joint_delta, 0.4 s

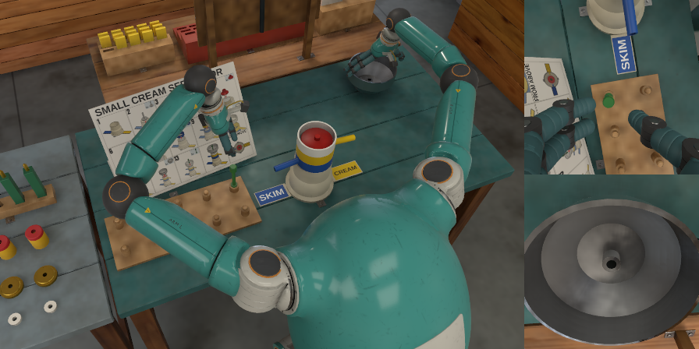R joints 103 79 -82 52 101 -72 -84, 645 -538 78, 25 -4 -97, 17 99 0, 126, tips 0 -101 126, 12 101 130, -12 102 129. L joints 111 60 -55 99 -69 97 -131, 477 93 208, -9 -24 -97, -94 35 0, 30, tips 0 24 146, 12 -23 146, -12 -23 147. Torso joints 393. Base. Camera -264 448 1174, 51 -31 -80, -50 -87 2

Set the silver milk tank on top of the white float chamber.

R483484505477505514481500t500499500i500502499m500500500 L500500500500500500500499t500500499i500500500m500500500 B500500500
